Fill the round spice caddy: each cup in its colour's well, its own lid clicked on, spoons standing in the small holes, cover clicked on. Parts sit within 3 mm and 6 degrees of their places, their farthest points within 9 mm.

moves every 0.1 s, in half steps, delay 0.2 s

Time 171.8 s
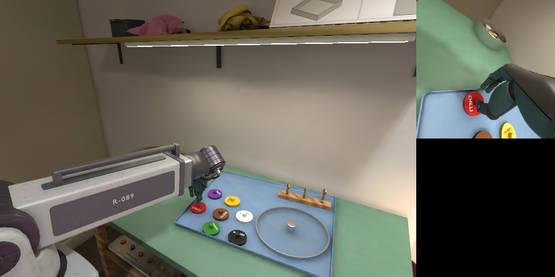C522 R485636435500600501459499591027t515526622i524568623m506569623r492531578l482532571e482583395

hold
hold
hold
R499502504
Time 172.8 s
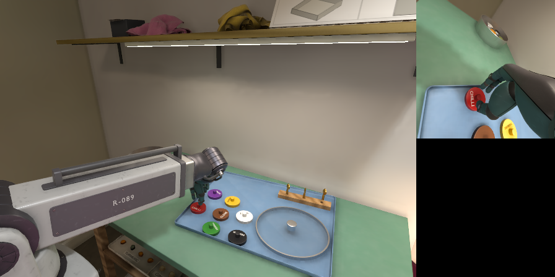C522 R486637434500600500459500591027t515526622i524568623m506569623r492531578l482532571e482583395

R500528500m500495500
R502520502t500504501i500495500m500495500
R502512502t500504500i500495499m500495500
R500506502t500504500i500495499m500495500
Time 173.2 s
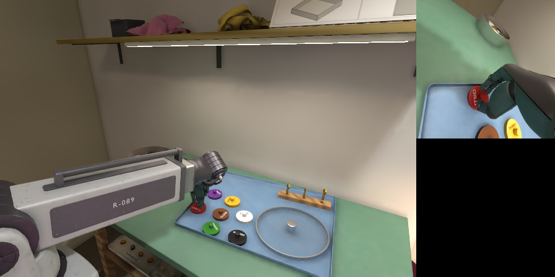C522 R486640434500600500459500591020t515529622i524565623m506565623r492531578l482532571e482586395

Rt500505500m500495500
Rt500504500i500499500
Rt500504500
Rt499500500m500499500
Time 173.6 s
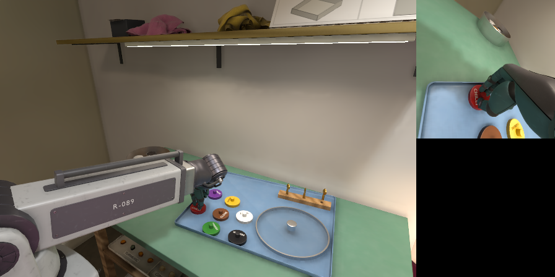C522 R486642434500600500459500591011t515533622i524559622m506559623r492531578l482532571e482588395

Rt500502499m500498499
Rt500507497i499497499m500495497r500500498l500500499
Rt501513495i499495499m500492497r500499496l501499497
Rt501516494i499493498m499491496l502499496
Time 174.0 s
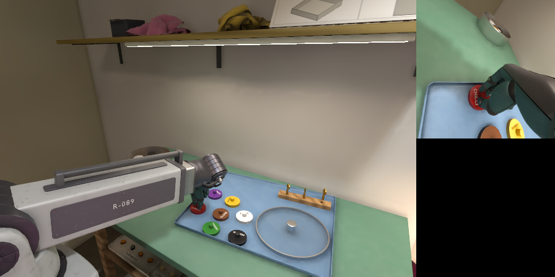C522 R486642434500600500459500591009t515535622i524559622m506559624r492531578l482532571e482588395

Rt501514495r500499496l502500496
Rr500499496l502500496
Rt501512496i498495499m500494498r500499496l501499496
Rt500509497i499496499m500495498r500499496l501499496
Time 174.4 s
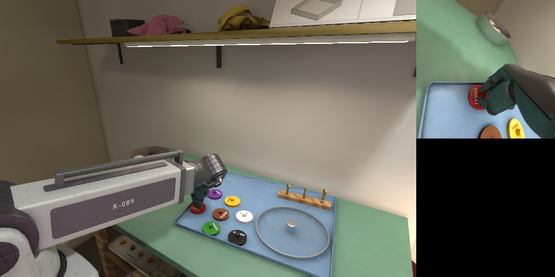C522 R486642434500600500459500591005t516537621i524558622m506557623r492530575l483531566e482588395

Rr500499496l501499496
R502498502r500499496l501500497
R502480502m500495498r500499496l500500497
R496458509t500508497i499496499r500499496
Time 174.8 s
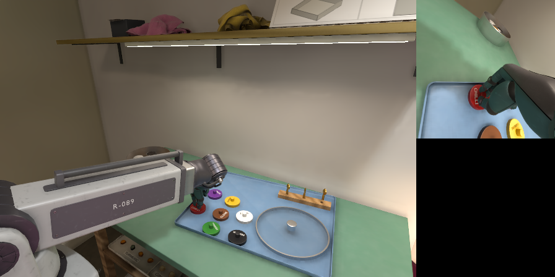C522 R486642434500600500459500591006t516537622i524558622m506557623r492529571l484530562e482588395

R474444542500502500500i499497499m500496498r500500496
R452444579500504500500t500507497l500501499
R436454607500506500500
R430466618502510500500t500510497i499496499m500495498r499501498
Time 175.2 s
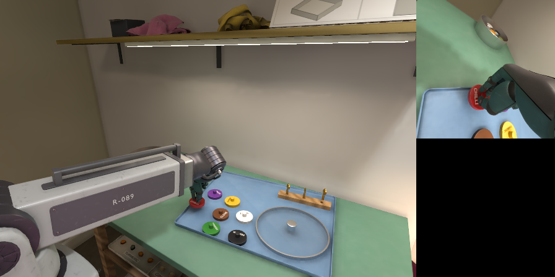C522 R484635437500600500460500592006t516536622i524558622m506557623r492528566l483530558e481582397

R425474623502512502500t501513495i499494498m500494497r499501498
R425478623502512502500t501514495m500493497
R425480625502510500500i499493498r500500498
R425482623502510500500
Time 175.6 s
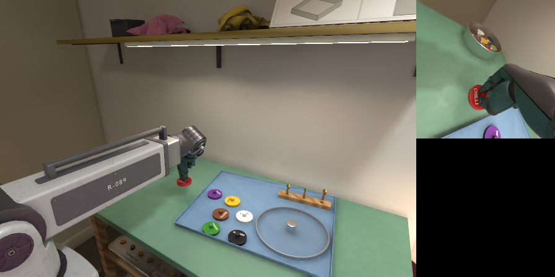C522 R470627460500600499465501594006t516537622i524558622m506557623r492529565l483531557e469575416

R425482623502510500500i498493498
R425482625502510500500
R427488623504510501500
R431496616504510501500
